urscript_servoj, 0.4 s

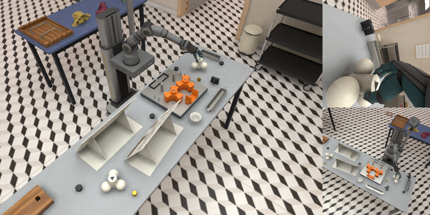R joints -11 35 16 81 36 34 -109, 567 293 99, 49 5 -87, -9 100 0, 39, tips 13 13 105, 20 64 105, 6 64 106. Torso joints 470. Base. Camera 1323 -1171 1334, -41 52 -75, 78 62 1
servoj([-0.1953, 0.6094, 0.2754, 1.4111, 0.6353, 0.5847, -1.9009])
rq_move(131)
set_thumb([0.013, 0.013, 0.105])
set_index([0.020, 0.064, 0.105])
set_middle([0.006, 0.064, 0.106])
set_torso([0.470])
set_base([0.000, 0.000, 0.0000])

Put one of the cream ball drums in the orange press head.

servoj([-0.0138, 0.3797, 0.2759, 1.5407, 0.6751, 0.7566, -1.9543])
rq_move(179)
set_thumb([0.015, 0.039, 0.099])
set_index([0.018, 0.052, 0.103])
set_middle([0.005, 0.051, 0.102])
